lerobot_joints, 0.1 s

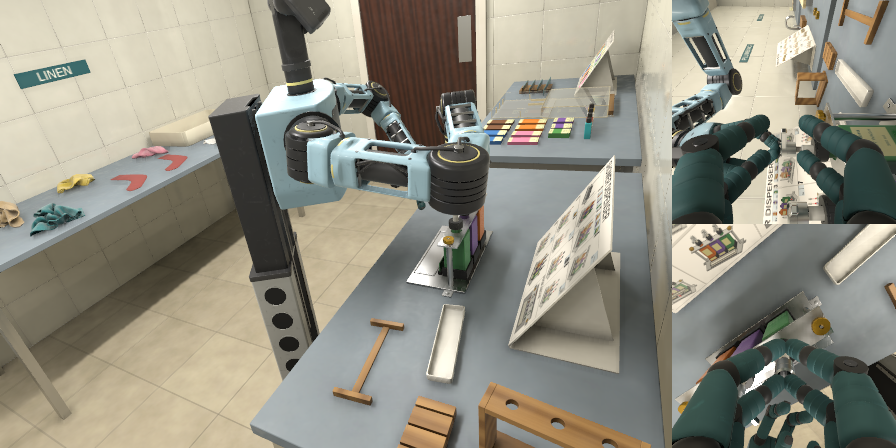R joints 81 38 -81 119 -94 97 54, 382 -87 224, -1 0 -100, -90 -44 1, 0, tips 19 -5 131, 19 8 130, -19 7 130, -19 -6 130. L joints 73 56 -118 116 22 38 30, 324 -1 206, -5 -100 0, 1 0 -100, 24, tips 19 20 131, 19 -20 130, -19 -20 131, -19 20 131. Torso joints 756. Base. Camera 153 -1004 686, -7 89 -46, 99 -1 -17
{"right_j1.pos": 80.9, "right_j2.pos": 37.5, "right_j3.pos": -80.5, "right_j4.pos": 118.7, "right_j5.pos": -94.3, "right_j6.pos": 96.9, "right_j7.pos": 54.4, "right_grip.pos": 0, "right_thumb_x.pos": 18.6, "right_thumb_y.pos": -5.1, "right_thumb_z.pos": 130.7, "right_index_x.pos": 18.6, "right_index_y.pos": 8.0, "right_index_z.pos": 130.4, "right_middle_x.pos": -18.6, "right_middle_y.pos": 6.5, "right_middle_z.pos": 129.9, "right_ring_x.pos": -18.6, "right_ring_y.pos": -6.3, "right_ring_z.pos": 129.7, "left_j1.pos": 72.6, "left_j2.pos": 56.0, "left_j3.pos": -118.1, "left_j4.pos": 116.1, "left_j5.pos": 22.1, "left_j6.pos": 37.5, "left_j7.pos": 29.8, "left_grip.pos": 22, "left_thumb_x.pos": 18.6, "left_thumb_y.pos": 20.3, "left_thumb_z.pos": 131.1, "left_index_x.pos": 18.6, "left_index_y.pos": -20.1, "left_index_z.pos": 130.5, "left_middle_x.pos": -18.6, "left_middle_y.pos": -20.4, "left_middle_z.pos": 130.9, "left_ring_x.pos": -18.6, "left_ring_y.pos": 20.4, "left_ring_z.pos": 130.7, "t1.pos": 755.8, "forward.pos": 0.0, "left.pos": 0.0, "turn_left.pos": 0.0}

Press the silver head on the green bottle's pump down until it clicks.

{"right_j1.pos": 80.6, "right_j2.pos": 37.4, "right_j3.pos": -81.0, "right_j4.pos": 118.6, "right_j5.pos": -94.9, "right_j6.pos": 96.7, "right_j7.pos": 54.4, "right_grip.pos": 0, "right_thumb_x.pos": 18.6, "right_thumb_y.pos": -3.2, "right_thumb_z.pos": 129.9, "right_index_x.pos": 18.6, "right_index_y.pos": 4.6, "right_index_z.pos": 128.9, "right_middle_x.pos": -18.6, "right_middle_y.pos": 4.4, "right_middle_z.pos": 129.0, "right_ring_x.pos": -18.6, "right_ring_y.pos": -4.2, "right_ring_z.pos": 128.9, "left_j1.pos": 72.6, "left_j2.pos": 56.0, "left_j3.pos": -118.1, "left_j4.pos": 116.1, "left_j5.pos": 22.1, "left_j6.pos": 37.5, "left_j7.pos": 29.8, "left_grip.pos": 21, "left_thumb_x.pos": 18.6, "left_thumb_y.pos": 20.9, "left_thumb_z.pos": 131.2, "left_index_x.pos": 18.6, "left_index_y.pos": -20.4, "left_index_z.pos": 130.5, "left_middle_x.pos": -18.6, "left_middle_y.pos": -20.8, "left_middle_z.pos": 130.7, "left_ring_x.pos": -18.6, "left_ring_y.pos": 20.8, "left_ring_z.pos": 130.6, "t1.pos": 755.7, "forward.pos": -0.1, "left.pos": 0.2, "turn_left.pos": 0.0}
